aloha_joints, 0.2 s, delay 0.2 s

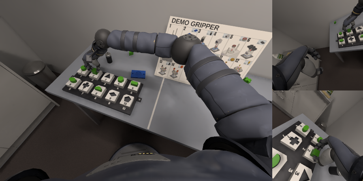R joints 85 3 -92 68 84 -49 4, 582 152 55, 0 0 -100, 46 89 0, 21, tips 15 30 124, 24 65 125, 7 65 125, -10 42 56, -22 41 51. L joints 76 110 -40 119 104 -83 16, 340 460 307, 0 0 -100, -100 0 0, 37, tips 15 -21 124, 24 -73 126, 6 -73 126, -10 -41 66, -21 -39 60. Torso joints 624. Base. Camera 120 -10 503, 54 -8 -84, -15 -99 0
[1.328, 1.923, -0.692, 2.080, 1.820, -1.456, 0.271, 0.39, 0.015, -0.021, 0.124, 0.024, -0.073, 0.126, 0.006, -0.073, 0.126, -0.010, -0.041, 0.066, -0.021, -0.039, 0.060, 1.480, 0.045, -1.608, 1.179, 1.465, -0.854, 0.065, 0.22, 0.015, 0.030, 0.124, 0.024, 0.065, 0.125, 0.007, 0.065, 0.125, -0.010, 0.042, 0.056, -0.022, 0.041, 0.051, 0.624, 0.000, 0.000, 0.000]

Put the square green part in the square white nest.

[1.328, 1.923, -0.692, 2.080, 1.820, -1.456, 0.271, 0.39, 0.015, -0.020, 0.124, 0.024, -0.073, 0.126, 0.006, -0.073, 0.126, -0.010, -0.041, 0.066, -0.021, -0.039, 0.060, 1.465, 0.042, -1.613, 1.171, 1.455, -0.842, 0.062, 0.06, 0.017, 0.048, 0.117, 0.023, 0.055, 0.122, 0.006, 0.055, 0.121, -0.011, 0.042, 0.056, -0.021, 0.041, 0.051, 0.624, 0.000, 0.000, 0.000]
